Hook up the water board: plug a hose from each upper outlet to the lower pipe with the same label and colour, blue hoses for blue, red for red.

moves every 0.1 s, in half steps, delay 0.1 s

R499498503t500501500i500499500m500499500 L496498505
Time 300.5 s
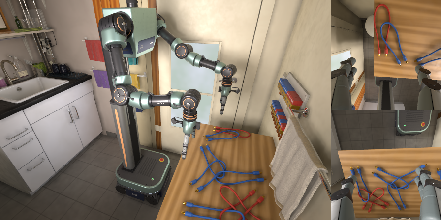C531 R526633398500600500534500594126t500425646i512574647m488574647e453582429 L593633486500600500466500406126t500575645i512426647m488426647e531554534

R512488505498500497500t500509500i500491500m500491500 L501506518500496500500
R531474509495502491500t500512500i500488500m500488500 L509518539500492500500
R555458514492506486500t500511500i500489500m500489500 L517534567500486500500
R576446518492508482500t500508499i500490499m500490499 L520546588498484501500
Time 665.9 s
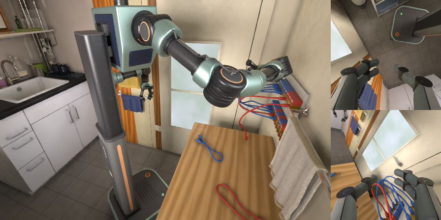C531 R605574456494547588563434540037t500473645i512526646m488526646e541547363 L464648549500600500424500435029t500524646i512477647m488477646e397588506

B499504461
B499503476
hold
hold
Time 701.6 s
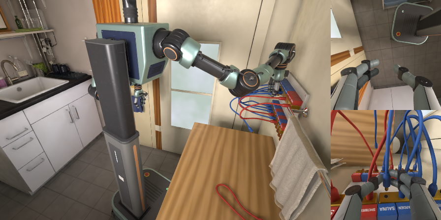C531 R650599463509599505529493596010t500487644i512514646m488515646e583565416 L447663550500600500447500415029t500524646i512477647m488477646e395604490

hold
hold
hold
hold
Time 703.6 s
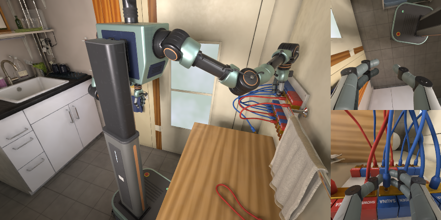C531 R656599460512599504529493595010t500487644i512514646m488515646e583565418 L447663550500600500447500415029t500524646i512477647m488477646e395604490

R516496493498500497500
R524496490499500494500
R526498489
R526496489499502494500
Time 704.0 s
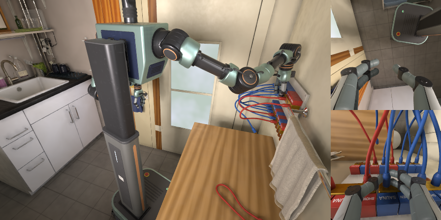C531 R658600460514599503529493596010t500487644i512514646m488515646e584564420 L447663550500600500447500415029t500524646i512477647m488477646e395604490

R530496487
R528498488
R528496488
R526496489
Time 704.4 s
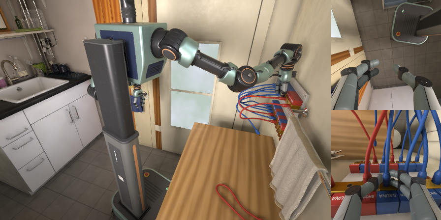C531 R659600459514599502529494596010t500487644i512514646m488515646e584564422 L446664550500600500447500415029t500524646i512477647m488477646e395604490

R516496493
R504496495502500499500
R496494498502500503500
R491494501
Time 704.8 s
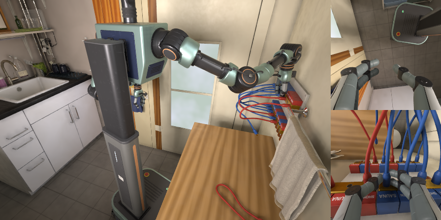C531 R659600459514599503529493596010t500487644i512514646m488515646e584564421 L447663550500600500447500415029t500524646i512477647m488477646e395604490

R489494502
R491494501500500500500
hold
hold
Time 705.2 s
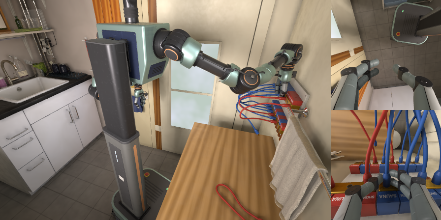C531 R659600459513599503529493595010t500487644i512514646m488515646e584564420 L448663550500600500447500415029t500524646i512477647m488477646e396604490

R491494501
hold
hold
hold
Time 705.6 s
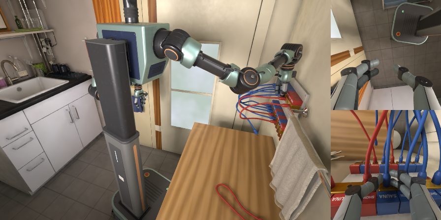C531 R659600459513599503529493595010t500487644i512514646m488515646e584564420 L448663550500600500447500415029t500524646i512477647m488477646e395604490

hold
hold
hold
hold
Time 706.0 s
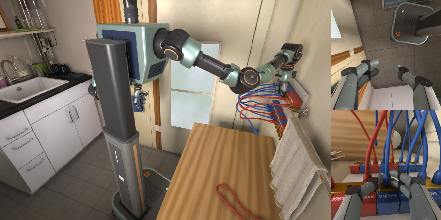C531 R659600459513599503529493595010t500487644i512514646m488515646e584564420 L448663550500600500447500415029t500524646i512477647m488477646e395604490

hold
R491494501m500472486
R495494499t500528483i500478489m500476489
R497494499t500511494i500492496m500490496
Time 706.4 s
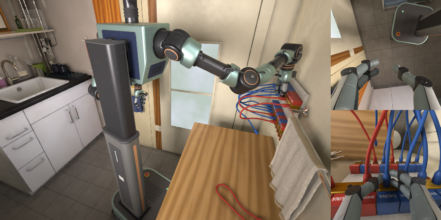C531 R659600459513599503529493595010t500487644i512514646m488515646e584564420 L448663550500600500447500415029t500524646i512477647m488477646e395604490

R499494498t500492500i500507500m500506500
Rt500486501i500512501m500511501
Rt500485501i500513501m500512500
Ri500509501
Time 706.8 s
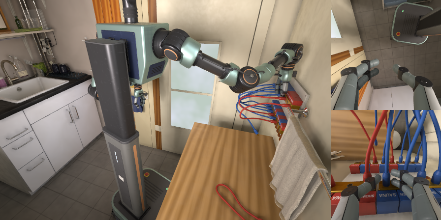C531 R659599459513599503529493595024t500480644i512521646m488521646e584564421 L447663550500600500447500415029t500524646i512477647m488477646e395604490

R496498498t500491501i500503500m500505500
R495494496t500491502m500505501
R494486494t500490502m500505501
R492476495t500490502m500505501
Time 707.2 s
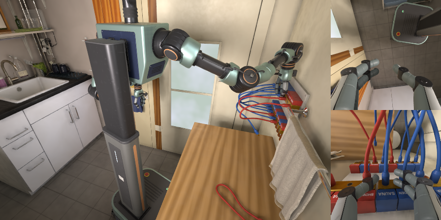C531 R659598460513599503529493596033t500475645i512526646m488526646e585563421 L447663550500600500447500415029t500524646i512477647m488477646e395604489

R490466494t500491502m500502501
R491456493499500498500m500499500
R494444485495494491500t500496501
R497436479487488482500t500503500
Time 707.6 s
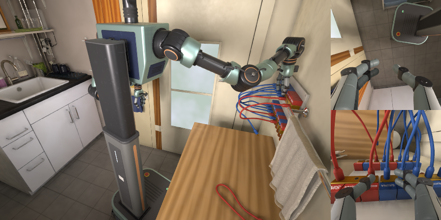C531 R658591458514599503529494596043t500467646i512526646m488527647e585561420 L447663550500600500447500415029t500524646i512477647m488477646e395604489

R498442469475478473500t500506499
R499452463464470468500m500499500
R497466464459466466500
R493474469457464467500
